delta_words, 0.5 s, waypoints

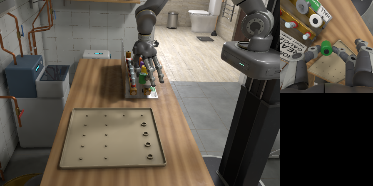R 45 518 1158, 2 100 -2, 70 -3 -71, 30, tips 0 -28 175, 30 97 176, 0 26 177, -30 97 175. Base. Camera 677, 3 47 88, 100 -6 0

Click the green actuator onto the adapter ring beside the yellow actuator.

R right 14 up 17 away 110 ccw 1 close 15t500524490i500499500m500463483r500499501 B500500500
